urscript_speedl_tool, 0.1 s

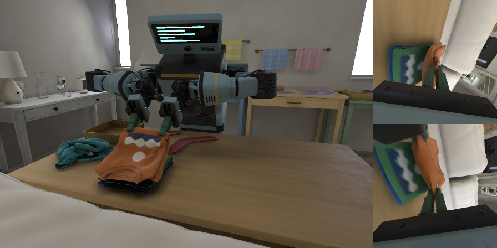R -195 219 710, -14 60 -79, -19 -80 -57, 7. L -79 222 671, -29 61 -74, -17 -79 -58, 7. Base. Camera 354, 0 27 96, 100 0 0

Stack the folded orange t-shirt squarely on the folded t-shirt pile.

speedl(in_tool([-0.005, -0.072, 0.003, 0.00, 0.00, 0.00]), a=5) # right
rq_move(242) # right
speedl(in_tool([0.010, -0.075, 0.004, -0.09, -0.01, -0.03]), a=5) # left
rq_move(243) # left
set_base([0.000, 0.000, 0.00])
